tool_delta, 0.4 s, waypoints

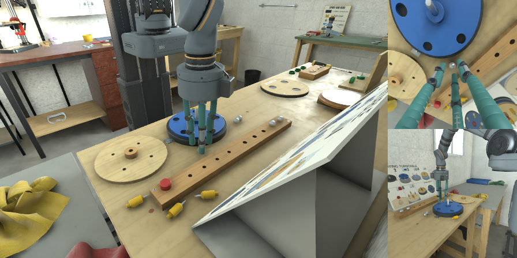R 11 318 432, 0 100 1, 84 0 54, 36. Base. Camera 1213, -1 54 84, 100 3 0

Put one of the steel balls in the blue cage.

R500500516501500500476
